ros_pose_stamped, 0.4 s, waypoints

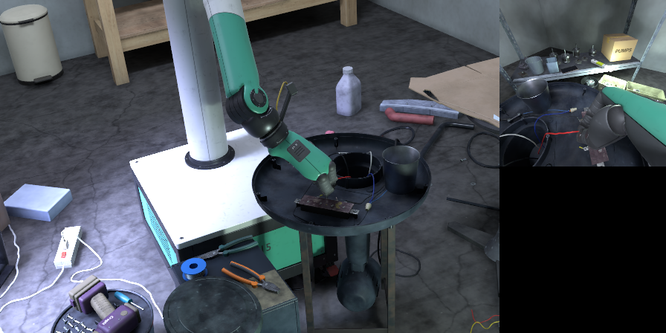R 487 82 503, -27 41 -87, 95 23 -19, 0, tips 21 51 154, 25 67 155, 9 55 83. Camera 1606 -486 1303, -81 29 -51, 39 91 -11
pose: {position: {x: 0.4866, y: 0.0825, z: 0.5031}, orientation: {x: -0.617, y: -0.744, z: -0.074, w: 0.246}}
gripper: {position: 0.0000}
thumb: {thumb_x: 0.0214, thumb_y: 0.0508, thumb_z: 0.1537}
index: {index_x: 0.0247, index_y: 0.0665, index_z: 0.1554}
middle: {middle_x: 0.0087, middle_y: 0.0553, middle_z: 0.0834}

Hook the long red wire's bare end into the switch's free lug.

pose: {position: {x: 0.4864, y: 0.0822, z: 0.4990}, orientation: {x: -0.617, y: -0.743, z: -0.075, w: 0.248}}
thumb: {thumb_x: 0.0223, thumb_y: 0.0590, thumb_z: 0.1518}
index: {index_x: 0.0257, index_y: 0.0599, index_z: 0.1534}
middle: {middle_x: 0.0088, middle_y: 0.0553, middle_z: 0.0835}
